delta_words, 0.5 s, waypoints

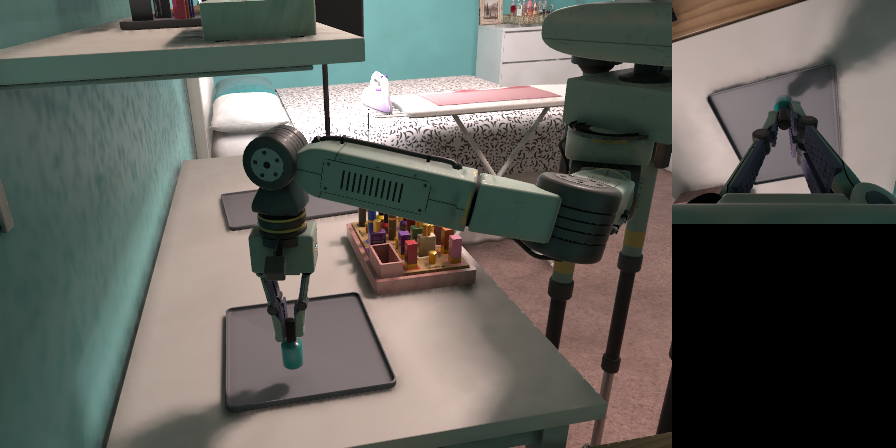R -83 436 666, -1 100 0, -100 -1 7, 12. Base. Camera 1344, -2 39 92, 100 4 0

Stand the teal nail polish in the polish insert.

R right 81 up 46 away 164 tipaway 0 close 5 B500500500
